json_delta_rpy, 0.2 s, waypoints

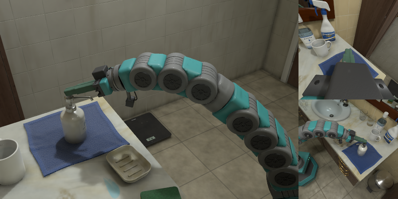R 784 42 973, 93 6 -37, 6 -100 0, 0. Camera 399 689 1457, 19 -79 -58, -97 -24 0

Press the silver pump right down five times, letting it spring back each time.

{"arm": {"position": {"x": 0.5, "y": -0.2, "z": -7.3}, "rotation": {"roll": 0.0, "pitch": 0.2, "yaw": 0.0}}}
